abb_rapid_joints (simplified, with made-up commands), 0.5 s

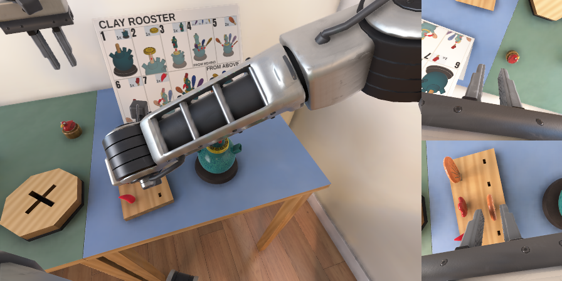R joints 100 -20 -113 96 -117 60 -87, 325 204 83, 40 30 -86, 60 -80 0, 26. L joints 128 65 -125 86 -75 91 53, 450 425 233, 0 0 -100, -60 80 0, 22. Torso joints 358. Base. Head 13 50. Camera 115 18 467, 62 15 -77, 23 -97 0
T_ROB_R: MoveAbsJ [100.3,-19.9,-113.2,96.4,-116.9,59.5,-87.3], v10, fine, tool0;
T_ROB_R: g_MoveTo 26.4;
T_ROB_L: MoveAbsJ [128.0,65.0,-125.1,85.5,-75.0,91.3,52.9], v10, fine, tool0;
T_ROB_L: g_MoveTo 22.3;
Set_torso [358.4];
Set_base [0.0,0.0,0.0];
Set_head [13.3,50.1];

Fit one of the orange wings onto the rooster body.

T_ROB_R: MoveAbsJ [91.7,-19.7,-113.2,91.3,-122.3,61.5,-91.2], v80, fine, tool0;
T_ROB_L: MoveAbsJ [127.5,65.1,-125.2,85.7,-75.2,90.8,53.0], v10, fine, tool0;
Set_torso [362.7];
Set_base [-0.1,0.0,0.0];
